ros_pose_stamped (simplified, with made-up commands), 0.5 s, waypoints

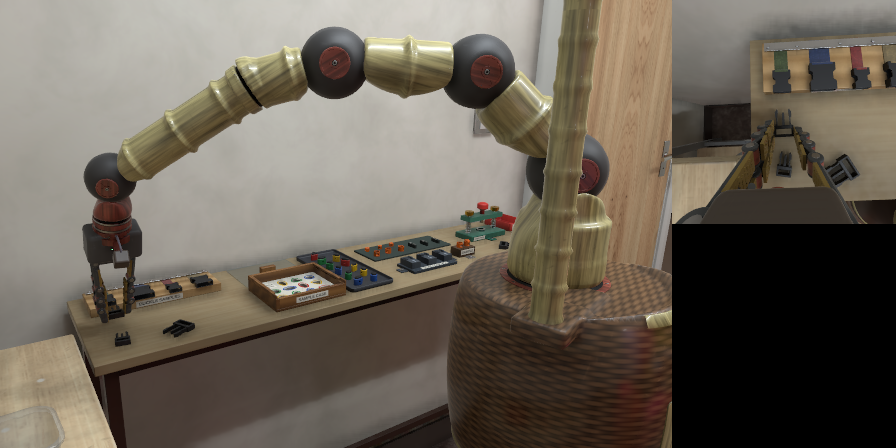R 680 496 52, 30 -8 -95, -26 -96 -1, 31. Base. Camera -276 929 487, 64 -72 -27, -74 -67 1
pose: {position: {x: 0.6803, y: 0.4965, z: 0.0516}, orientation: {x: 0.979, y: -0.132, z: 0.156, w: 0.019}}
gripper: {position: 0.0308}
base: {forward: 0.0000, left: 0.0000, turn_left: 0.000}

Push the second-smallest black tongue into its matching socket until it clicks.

pose: {position: {x: 0.6924, y: 0.4927, z: 0.0483}, orientation: {x: 0.978, y: -0.132, z: 0.158, w: 0.017}}
gripper: {position: 0.0012}
